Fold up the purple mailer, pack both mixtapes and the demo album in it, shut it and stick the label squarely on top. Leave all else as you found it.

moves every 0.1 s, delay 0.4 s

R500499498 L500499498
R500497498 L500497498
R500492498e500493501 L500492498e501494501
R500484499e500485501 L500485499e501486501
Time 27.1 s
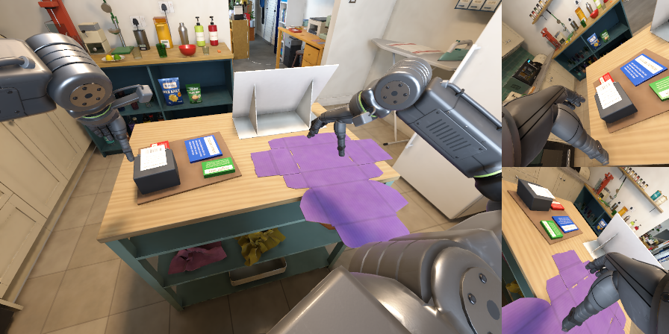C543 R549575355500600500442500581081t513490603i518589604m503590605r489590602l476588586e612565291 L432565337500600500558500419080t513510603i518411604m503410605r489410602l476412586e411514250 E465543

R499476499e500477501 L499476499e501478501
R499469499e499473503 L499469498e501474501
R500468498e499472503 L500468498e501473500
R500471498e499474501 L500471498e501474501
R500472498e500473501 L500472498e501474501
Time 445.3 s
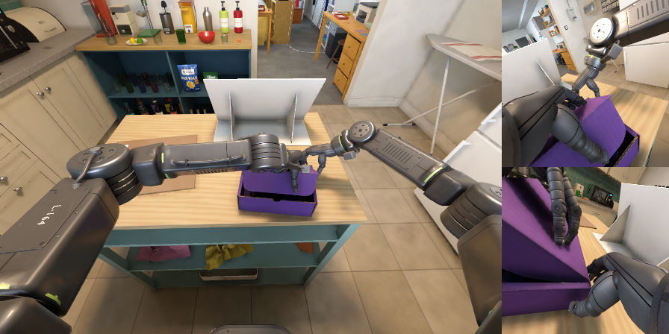C547 R548624363474594476420493560048t513509604i517569606m503570605r489570602l477572592e601575291 L536607341536593493461508408080t513510603i517418606m503410605r489410603l477413586e436568308 E500547

Li500505501
hold
Li500506502
Ri500500499
hold
Li499506501
Li499504501
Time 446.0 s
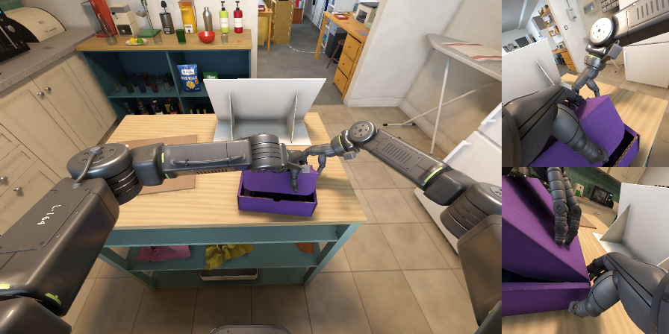C547 R548624363474594476420493560048t513509604i518570606m503570605r489570602l477572592e601575291 L536607341536593493461508408080t513509602i518417606m503410605r489410603l477413586e436568308 E500547

Li500503500
Li500502500
Li500501500
Ri500500501 Li500498499
Lt498497501i500497499
Li500495498
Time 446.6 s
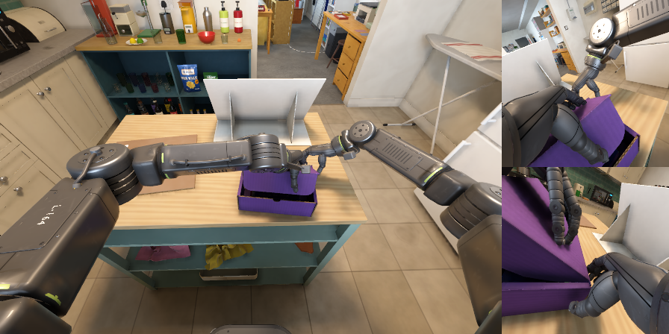C547 R548624363474594476420493560048t513509604i518570605m503570605r489570602l477572592e601575291 L536607341537593493461508408080t513509602i517417606m503410605r489410603l477413586e436568308 E500547

Li500494498
Li500493498
Li500493498
hold
Li500498499
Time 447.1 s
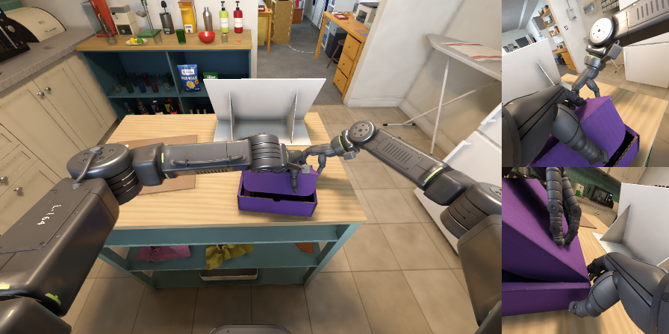C547 R548624363474594476420493560048t513509604i517570606m503570605r489570602l477572592e601575291 L536607341537593493461508408080t513510602i517418606m503410605r489410603l477413586e436568308 E500547

Ri500499499
Lt498497500
hold
Ri501499500
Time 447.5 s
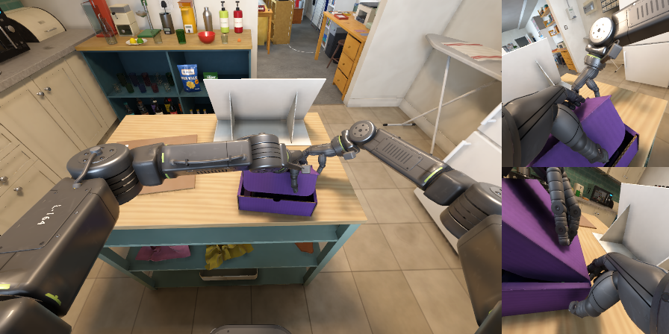C547 R548624363474594476420493560048t513509604i517570606m503570605r489570602l477572592e601575291 L536607341536593492461508408080t513509603i517411604m503410605r489410603l477413586e436568308 E500547

hold
hold
hold
Ri501498500
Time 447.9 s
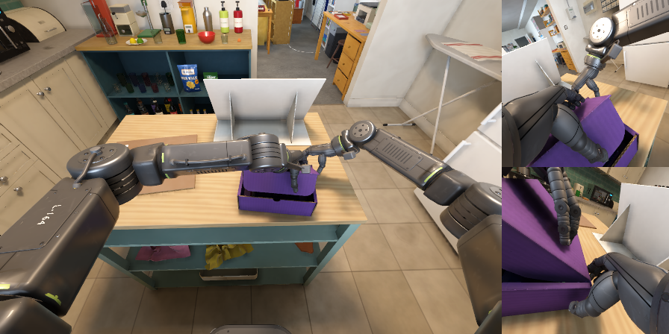C547 R548624363474594476420493560048t513509604i517570605m503570605r489570602l477572592e601575291 L536607341536593492461508408080t513508603i517411604m503410605r489410603l477413586e436568308 E500547

hold
Ri501498501
hold
Ri501497501
hold
Ri500497500
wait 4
Ri501498499
hold
hold
Lt499494503i500504502m500502500r500501500l500502501
Lt499493503i500510502m500508500r500507500l500504502
L499499499501501500500t500494502i500509501m500511500r500511500l500504502
L499499498502502499500t500497501m500504500l500504502
L499500497502504499500t500489502i500502501m500499500r500504500
L498500496503504499500m500498500r500499500
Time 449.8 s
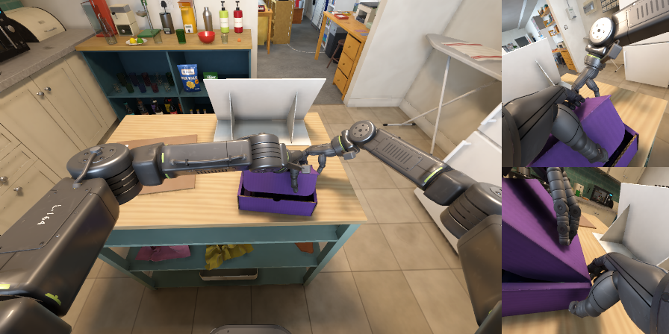C547 R548624363474594476420493560048t513509604i518570605m503570605r489570602l477572592e601575291 L536607341536593492461508408080t513509603i517412605m503411605r489411603l477415587e436568308 E500547

Ri501497501 L498499496503504499500t499486502i500502501m500501500r500499500l500501500
L498499496504504499500t498490501i500504500
L498499496505503498500t498493501i500506500r500501500
Ri500498500 L498499496507503498500m500502500
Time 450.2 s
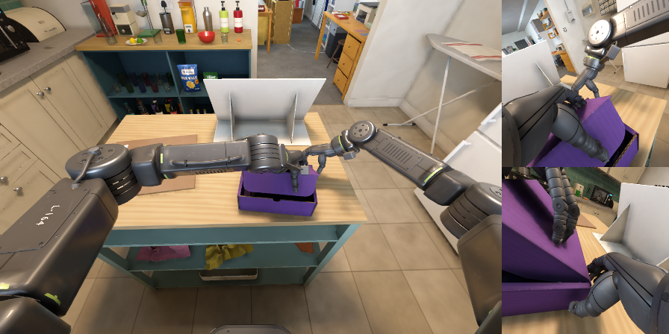C547 R548624363474594476420493560048t513509604i518570605m503570605r489570602l477572592e601575290 L536607341537593493458510410078t514508604i517418606m503415605r489419602l477420590e435568307 E500547

L497500496507502498500m500502500
Ri500499500 L497500496506502498500i501504501
Ri500499500 L497502497504501499500t498495500m500501500r500501500l500500501
L498502499503501499500t497495500
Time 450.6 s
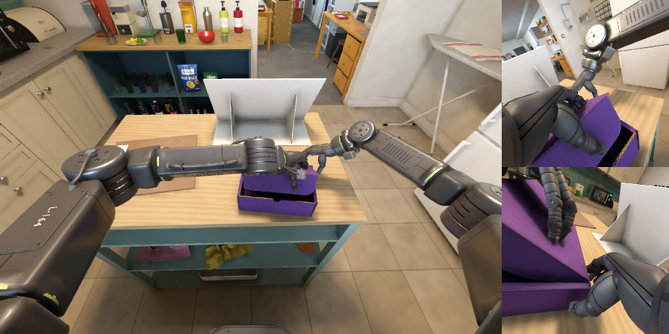C547 R548624363474594476420493560047t513509604i518569606m503570605r489570602l477572592e601575290 L535607340538593496455515412071t514502605i517419605m503416605r489418602l477421590e433569307 E500547

Ri500499500 L498503500502500500500
L498502500502500500500i500504500m500501500
Lr500501500
Ri500500499 L499501499l500501500
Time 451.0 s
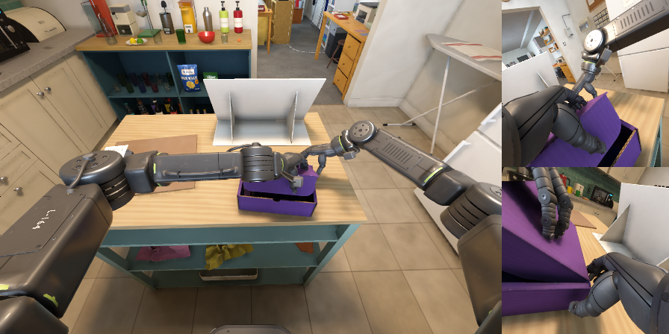C547 R548624363474594476420493560047t513509604i518569606m503570605r489570602l477572592e601575291 L535607339539592502454521414069t514501605i518421606m503418605r489419602l477421590e431571306 E500547

Lt497494500m500501500l500501501
Lr500501500
Li500504500m500501500
Lm500502500l500501501
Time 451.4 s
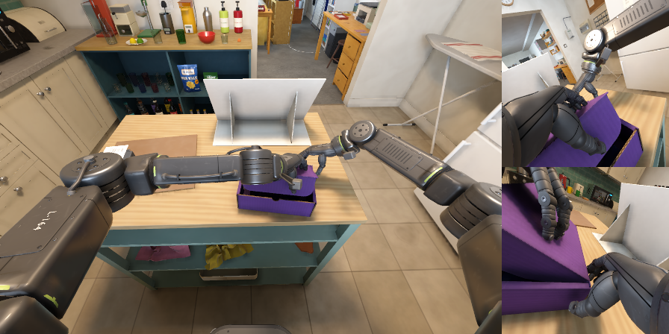C547 R548624363474594476420493560047t513509604i518569606m503570605r489570602l477572592e601575291 L535608339540592504454523414068t514501605i518422606m503419605r489419602l477421590e431572306 E500547

Lt498493500i500505500r500501500
Ri500500501 Lm500502500
R499499499 L499500499i499506501m500502500l500501500
Ri501500501 L499501498502501500500t498493500i499505500m500503500r500501500
L499504496505502500500e498503499
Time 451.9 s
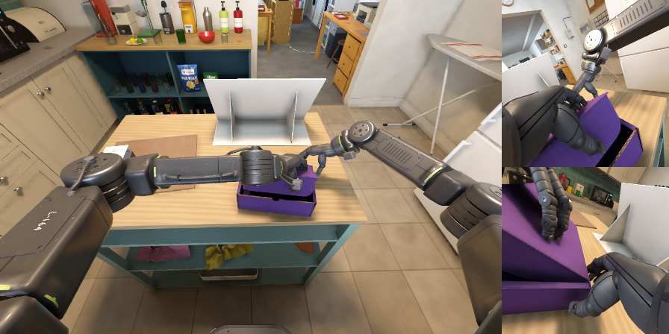C547 R548624363474594476420493560048t513509604i517569605m503570605r489570602l477572592e601575291 L535608339540592504454523414067t513500605i518422605m503419605r489420602l477423591e431572306 E500547

L499508494507502499500e497508497
L499510492508502499500i500505501r500501500e497511496
L498509490506501499500t498495500i500504501m501502500
L498507491t498497500i500503501m501501500
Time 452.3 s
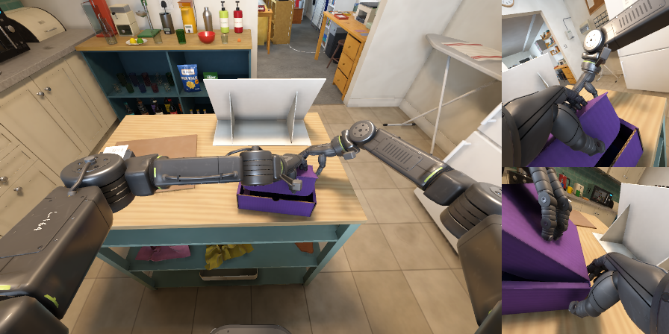C547 R548624363474594476420493560048t513509604i517570606m503570605r489570602l477572592e601575291 L535608339540592504454524414066t513500605i518422605m503420605r489421602l478426592e431573306 E500547

Lt499498500i500502500
Ri499500499 L499502497t499498500m500501500
L499501498t499498500i500502500r501500500
hold
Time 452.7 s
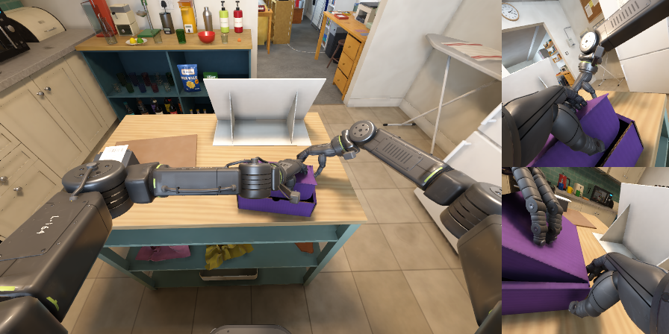C547 R548624363474594476420493560048t513509604i518569606m503570605r489570602l477572592e601575291 L535611338541591511453531418065t513498604i517422605m503420605r489422602l478427592e430576304 E500547

Lt499498500
Li500502500m500501500r499500500
Lr499500500
Lt499498500i500501500l499499500
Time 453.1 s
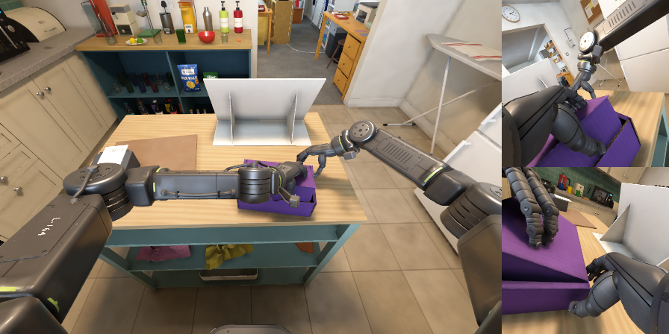C547 R548624363474594476420493560048t513509604i517569605m503570605r489570602l477572592e601575291 L534612336541591512453532418068t513501604i517421605m504419605r490421602l478427592e430577304 E500547

Lt500499500m500501500r501500500l500499500
Lt500501500i500499500m500499500
L499500498499500500500t500502500i500499500r501499500
L498500497498500500500t500503500i500498500m500498500r500498500l500498499
L498500496496500501500t500503500i500497500m500497500r500497500l500497499
L497499496495501501500t500506500i500494500m500494500r500494500l500493497
L497500495494501501500t499508499i500493499m500492500r500490500l499488495
L497500495494500501500t499506499i500493499m500493500r500491500l499491496
L498501495495500501500i500496499m500495500r499494500
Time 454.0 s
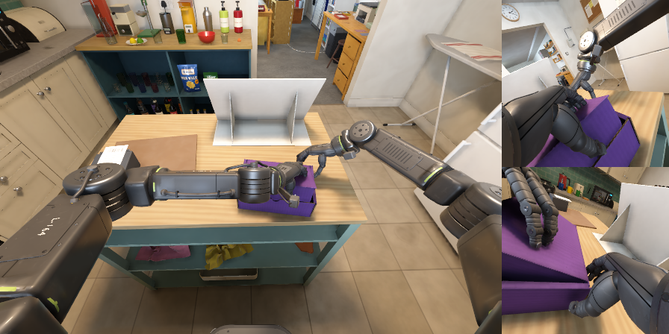C547 R548624363474594476420493560048t513509604i517569605m503570605r489570602l477572592e601575291 L534612336541591511453531418072t514503604i517420605m503417605r490419602l478426592e430577304 E500547

L498501495495500500500i500499500r499500500l499495497
L498502494495500500500t500499500r500502500
L497504494494500501500m500501501
L497507493492500501500m500503501r500503501l500499500
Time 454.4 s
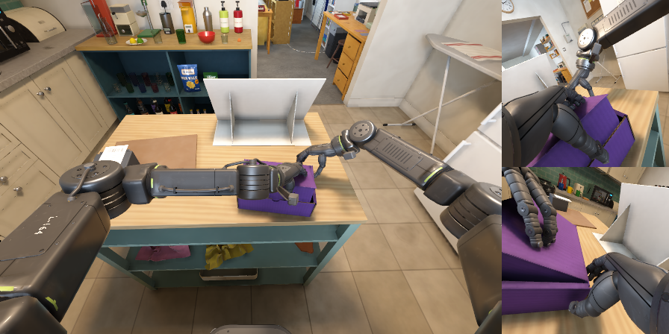C547 R548624363474594476420493560048t513509604i517569605m503570605r489570602l477572592e601575291 L533612335540592505452526416080t513511603i517412604m503409605r490409602l477417588e429576304 E500547

L498509493491500501500m500504501r500504501
L498510495492500501500m500505501
L499508496494500501500m500504501r500504501
L499505498m500504501r500504501
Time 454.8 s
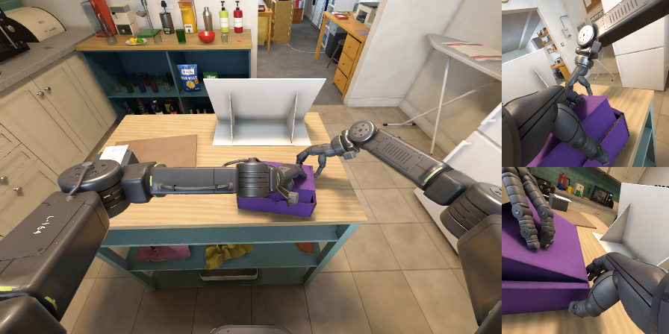C547 R548624363474594476420493560048t513509604i517569605m503570605r489570602l477572592e601575291 L533613333540592501452522415080t513511603i518410604m503406604r489407601l476412586e429575304 E500547

hold
L499501499m500502500
Lr499503502
hold
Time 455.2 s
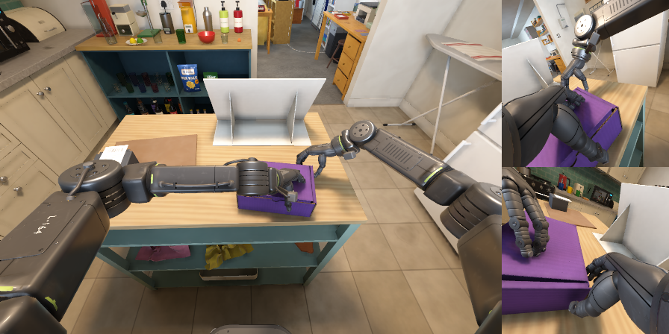C547 R548624363474594476420493560048t513509604i517569605m503570605r489570602l477572592e601575291 L533616332538592492452513413080t513510603i517411604m503409605r490409602l476412586e429575304 E500547

hold
Lm500499500
Lr499503501
hold
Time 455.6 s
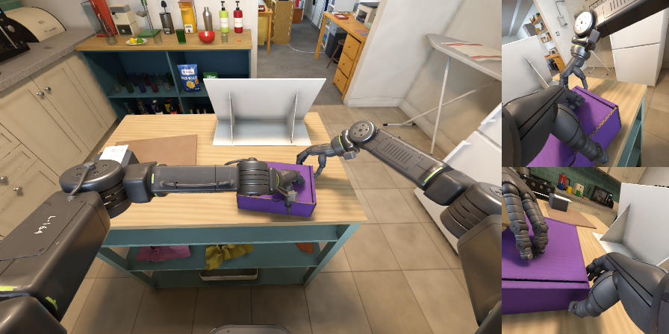C547 R548624363474594476420493560048t513509604i517569605m503570605r489570602l477572592e601575291 L533616331538592491452512413080t513510603i517411604m504411606r490410602l476412586e429575304 E500547

Lr499503500
Rt499503500i500497500m500497500r500497500l500498500 Lt500492502i500503501m500502500r499504500l500502501
R500498501t499509500i500491500m500492500r500492500l500492500 L499496499t500486501i500508501m500508499r500509500l501506503
R501494504t500512500i500488500m500488500r500488500l500489500 L499492499t500484501i500513501m500511499r500512500l501508504e500491503
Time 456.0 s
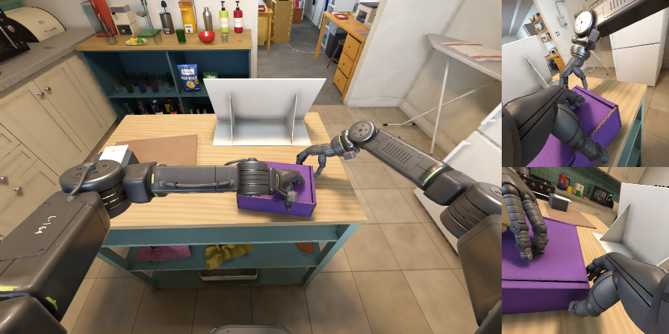C547 R548624363474594476420493560048t513509604i517569605m503570605r489570602l477572592e601575291 L533617331538592491452512413080t513510603i517411604m504411606r490410603l476412586e429575304 E500547

R506484507t500511500i500489500m500488500r500488500l500490500 L495482500499499501500t500488500i500513500m500511500r500512500
R511473508501500500500i500489500m500489500r500489500l500490500 L489472503498498502500t500489500i500511500m500513500r500511500l500506503
R517458505t501507498i500499499m500501499r500498500l500498500 L476462509497496504500t500494500i500511500m500512500r500511500l500508502
R520449497503499500500t502524492i500489497m500495498r500496500l500495500 L463458514495494505500t500495500i500505500m500510500r500510500l500509502
R520451480508498501500t505536482i499482493m501491496e530480478 L452459518494492507500i500505500m500505500r500505500l500507501
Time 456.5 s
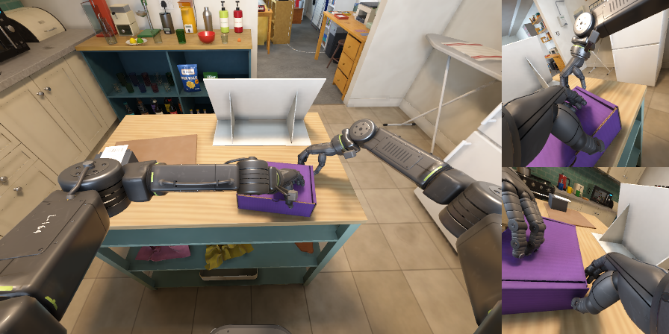C547 R549623364474594476420493560031t512517604i517560605m503561605r489561602l477563592e601575291 L532615331538592491452511413063t513496605i517421605m504420605r490420602l477418589e429575305 E500547

R517460463514497501500t499498502i500499501m500497501e543484459 L446463520493491508500t500494500i500502500m499500500r500503500l500505500
R515470448519496502500t499488505m500502501e550487443 L441473521493490509500t501482497i500509499m500502499
R512476439521495503500t499487506i501503501m500504502 L437483522493490508500t500498500i500502500m500501500
R511479436522495503500t500493503i501501501m500500501 L434492523493490508500t500504500i500499500
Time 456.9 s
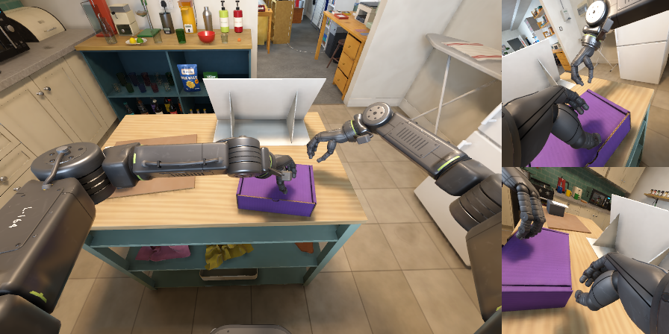C547 R554610365474594478420492559007t514534601i517551603m503555604r489555602l476556592e602570291 L524604335535593489456506410043t513488604i517432605m504433605r490432602l477428592e425566305 E500547

R509481438521495503500t501508498i500496499m500498500 L431496524493490508500t499510501e469487483
R507485451517496502500t502520492i500490497m500495498 L431498525493491509500
R504490466511497502500t500498500i500501500m500499500 L431499525493491509500
Rm500501501 L432499525493491509500
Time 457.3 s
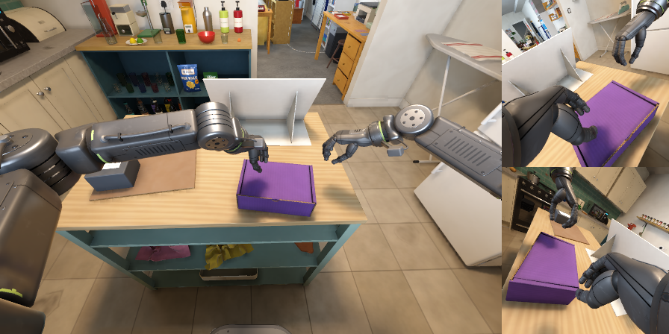C547 R560600350473596498418478553010t513530603i517552605m504553605r489552602l476554592e618565275 L505595342528595485466495406030t513479604i517437605m503434605r490434602l477432592e414557302 E500547

R500499493502499501500t499488504 L432499525493490508500
L432499525493490508500
L432498524493490509500e490488491
R499499498 L432498524493490509500e493482493
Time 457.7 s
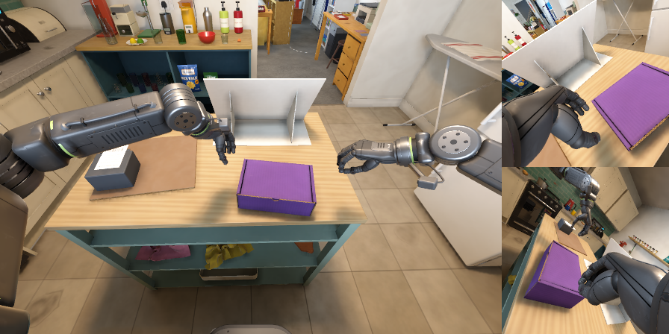C547 R562595336470594515417467544000t513536602i518549604m504550604r489552602l476554592e628560255 L482595350521596480478484404040t513487604i517434605m503434605r490434602l477432592e404553297 E500547

L433498524494491509500e497478496
L432498524494491509500e501478499
L433498524494491509500e505481502
L434498523494490508500e510481507
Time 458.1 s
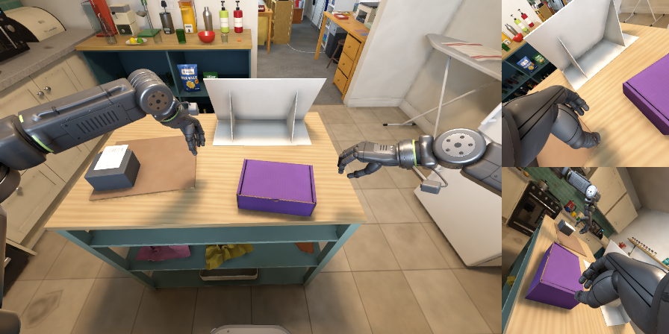C547 R562595334470594516417466544012t512527605i518552605m504552605r489552602l476554592e628559253 L460595358514595473490475404040t513487604i517434605m503434605r490434602l477432592e399552292 E500547

L438498522494491508500e514487510
L452498517496493507500e513492509
L469499511498496505500e511496508
L485499505
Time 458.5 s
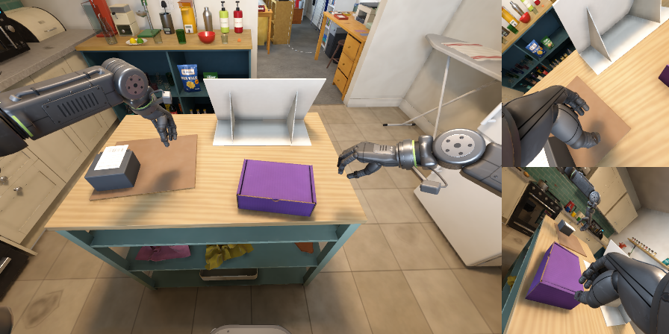C547 R562595334470594516417466544012t512527605i518552605m504552605r489552602l476554592e628559253 L437594366509594467503467406040t513487604i517434605m503434605r490434602l477432592e398545291 E500547

hold
hold
hold
hold
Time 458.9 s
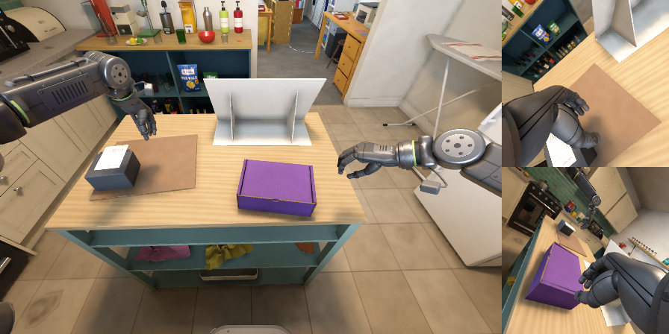C547 R562595334470594516417466544012t512527605i518552605m504552605r489552602l476554592e629559253 L423594371506593463512462408040t513487604i517434605m503434605r490434602l477432592e402541293 E500547

hold
hold
R501500499 L501500499
hold
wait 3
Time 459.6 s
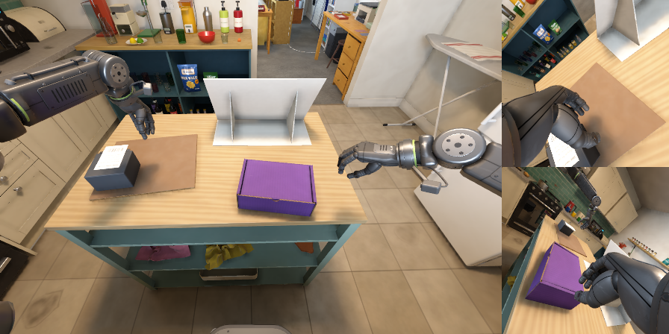C547 R562595334470594516417466544012t512527605i518552605m504552605r489552602l476554592e629559253 L421594372505593463513463408040t513487604i517434605m503434605r490434602l477432592e402540294 E500547

B501503500
B505514501
B511528502
B516541503
B520551504
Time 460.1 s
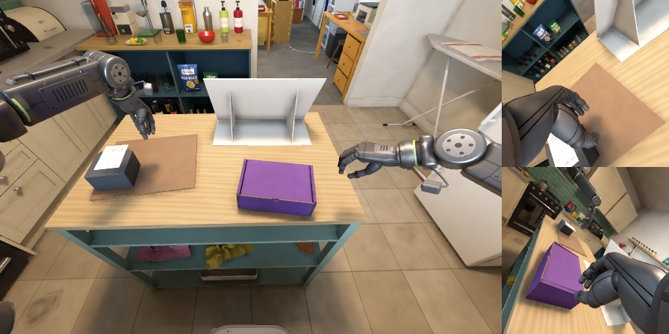C547 R563595334470594516417466544012t512527605i518552605m504552605r489552602l476554592e629559253 L421594372505593463513463408040t513487604i517434605m503434605r490434602l477432592e402541294 E500547

B521556505
B521555505
B519549504
B515540503
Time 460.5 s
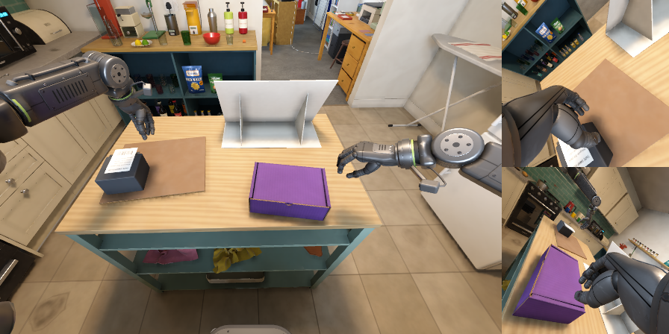C547 R562595335469594516417465543012t512527605i518552605m504552605r489552602l476554592e626559254 L420593373505593463513463408040t513487604i517434605m503434605r490434602l477432592e400541295 E500547

B510527502
hold
hold
hold
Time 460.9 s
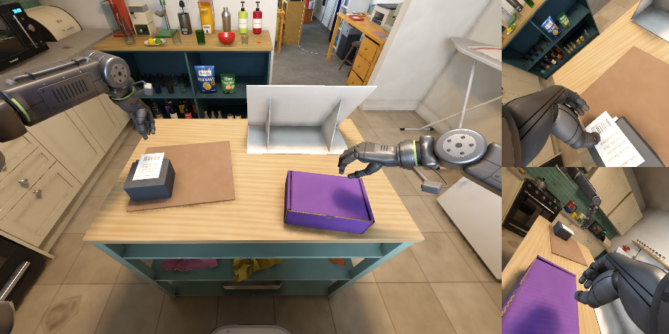C547 R563595334470594516417466544012t512527605i518552605m504552605r489552602l476554592e632559251 L422594372505593463513463408040t513487604i517434605m503434605r490434602l477432592e406540293 E500547

hold
hold
hold
hold
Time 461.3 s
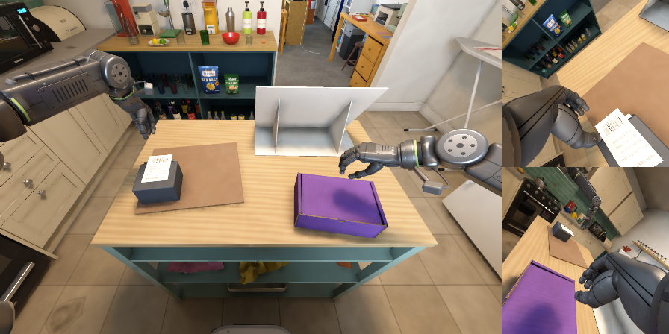C547 R563595334470594516417466544012t512527605i518552605m504552605r489552602l476554592e629559252 L422594372505593463513463408040t513487604i517434605m503434605r490434602l477432592e403540293 E500547

hold
hold
hold
hold
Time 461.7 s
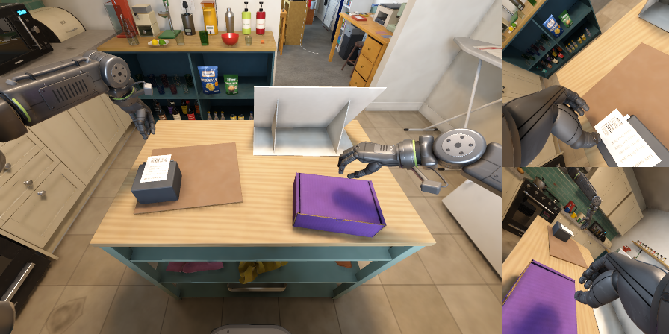C547 R563595334470594516417466544012t512527605i518552605m504552605r489552602l476554592e629559253 L421594372505593463513463408040t513487604i517434605m503434605r490434602l477432592e403541294 E500547

hold
Lt499505500i500506500m500507500r500506500l500506500
Lt497517500i501508501m499509502r500511500l500511500
Li501508501m499509501
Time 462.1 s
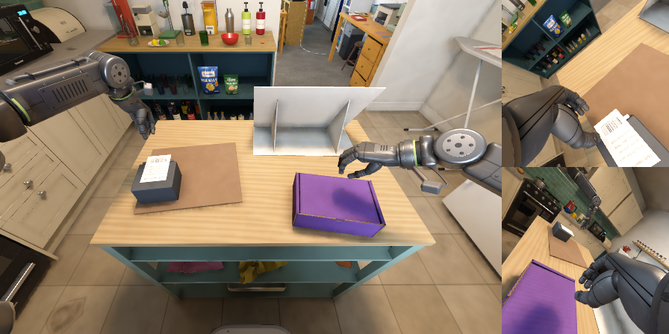C547 R563595334470594516417466544012t512527605i518552605m504552605r489552602l476554592e628559253 L421594372505593463513463408040t513487604i517434605m503434605r490434602l477432592e402541294 E500547

Li501508501m500511500l500506500
Li500508501m501512498
Li500509500m501511498
Li499509499
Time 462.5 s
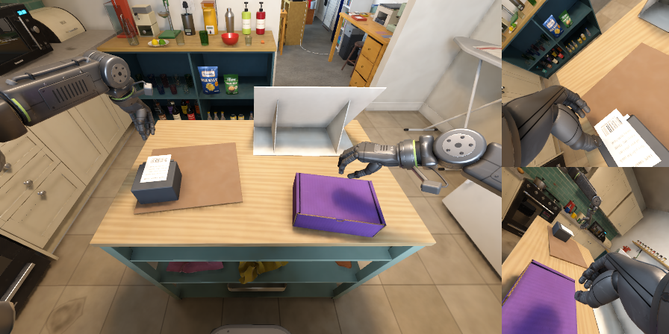C547 R563595334470594516417466544012t512527605i518552605m504552605r489552602l476554592e629559253 L421594372505593463513463408043t511496605i518440606m503441606r490441603l477439592e402541294 E500547

hold
hold
L500509500
L500520501
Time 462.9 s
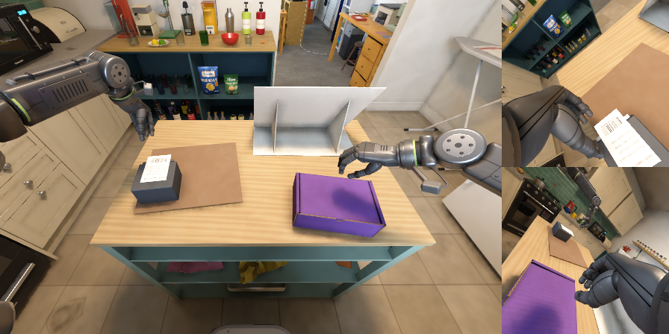C547 R563595334470594516417466544012t512527605i518552605m504552605r489552602l476554592e629559253 L421594372505593463513463408040t510504604i518449607m504454605r490445602l477443592e402541294 E500547

L499536503
L499546504
L499549503
L500545500500500500500
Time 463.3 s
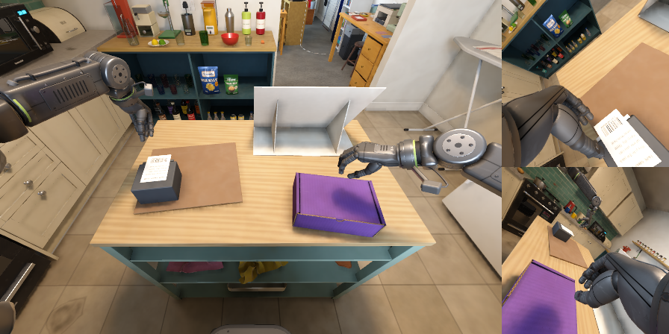C547 R563595334470594516417466544012t512527605i518552605m504552605r489552602l476554592e628559253 L421595372505593463513463408036t510504604i517454606m504456604r490445602l477443592e402541294 E500547

L500535494
L501525488e495508496
L501512484e490500492
L501501483e489493491
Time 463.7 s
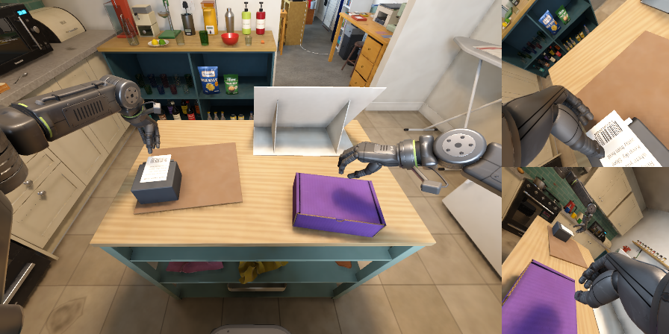C547 R563595334470594516417466544012t512527605i518552605m504552605r489552602l476554592e629559253 L421610374505593463513462408036t510504604i517454606m504456604r490445602l477443592e404547296 E500547

L502492485e490492492
L502488488
L501487490
L501490491
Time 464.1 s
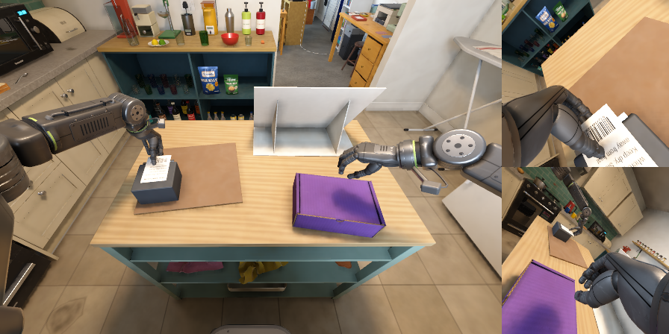C547 R563596334470594516417466544012t512527605i518552605m504552605r489552602l476554592e629559253 L422618371505593463513462408036t510504604i517454606m504456604r490445602l477443592e402551295 E500547

L500493493
hold
hold
hold
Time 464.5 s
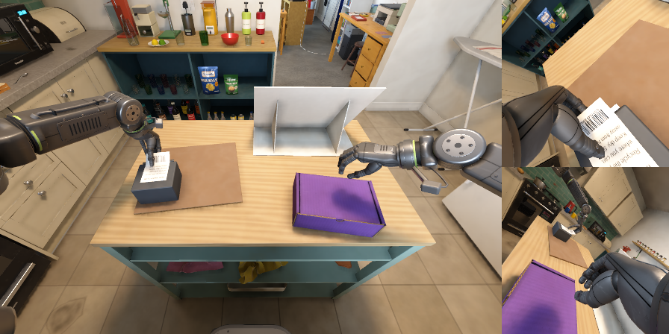C547 R563595334470594516417466544012t512527605i518552605m504552605r489552602l476554592e628559253 L422615367505593463513463408036t510504604i517454606m504456604r490445602l477443592e399548292 E500547

hold
Lt502487500
Lt504474500
Lt505465500
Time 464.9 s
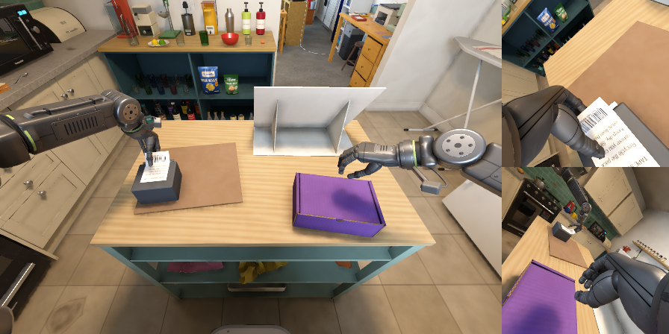C547 R563595334470594516417466544012t512527605i518552605m504552605r489552602l476554592e629559253 L422614366505593463513463408036t510504604i517454606m504456604r490445602l477443592e398548291 E500547

Lt504471498
Lt503478497
hold
Lt501489497m500501499
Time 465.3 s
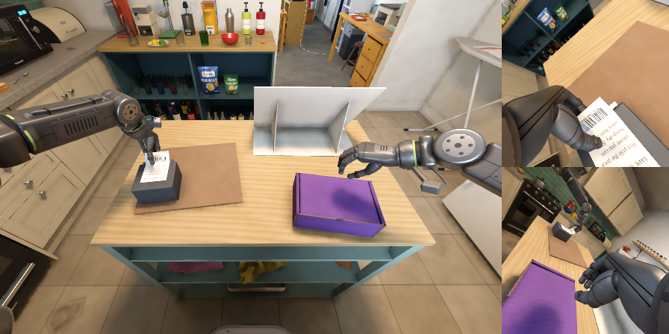C547 R563595334470594516417466544012t512527605i518552605m504552605r489552602l476554592e629559253 L422614366505593463513462408020t512488605i517454606m504456604r490445602l477443592e398548291 E500547

Lt501484495i500502499m500502499
Lt501480492m500503498
Lt501477489i501501499m500505497
L500500500t501475486i501503498m500506496
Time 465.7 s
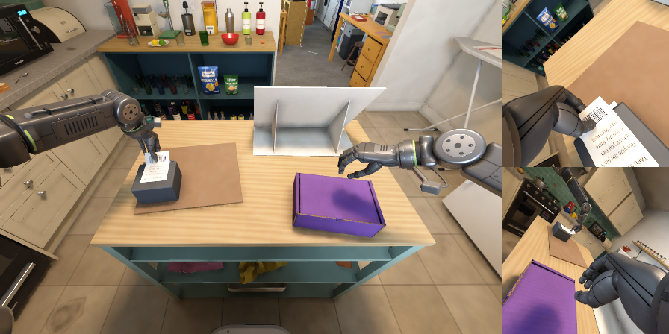C547 R563595335470594516417466544012t512527605i518552605m504552605r489552602l476554592e629559253 L422614366505593463513462408000t515467604i517454606m504455605r490445602l477443592e398548291 E500547

Lt502474483i500505497m500507495
Lt501474482i499507497m501509495
hold
L500498501501500500500
